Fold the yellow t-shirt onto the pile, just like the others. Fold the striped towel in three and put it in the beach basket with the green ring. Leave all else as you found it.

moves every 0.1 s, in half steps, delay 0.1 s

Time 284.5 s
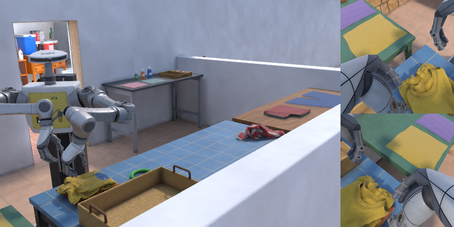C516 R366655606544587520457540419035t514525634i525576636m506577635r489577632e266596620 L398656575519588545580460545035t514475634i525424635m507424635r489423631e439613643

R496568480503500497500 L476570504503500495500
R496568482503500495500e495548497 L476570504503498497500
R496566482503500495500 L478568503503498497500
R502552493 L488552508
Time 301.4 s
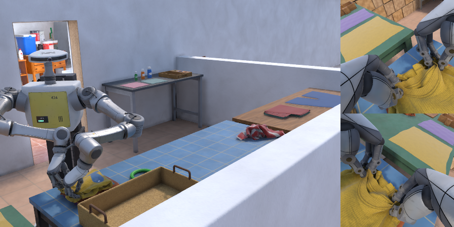C516 R372688602531595506453521415003t517541634i525558637m507563634r488555631e282614621 L392687581505595531584480550000t519448630i523436636m506441635r489446632e448633656

R493490498t505538480 L496484499t502475486
R491482499t505538480 L497478497t502475486
R491478499t505538480 L497476497t502475486
R494476500t505538480 L495474497t502475486
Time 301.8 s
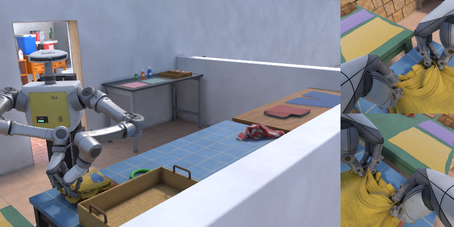C516 R371686602531595506452521415003t517542634i525558637m507563634r488555631e281613621 L391685581505595531584479550000t519448630i523436636m506441635r489446632e448632655

R494476500t505538480 L495474497t502475486
R496482501t505538480 L497482499t502475486
Rt505538480 Lt502475486
R498496501t505538480 Lt502475486
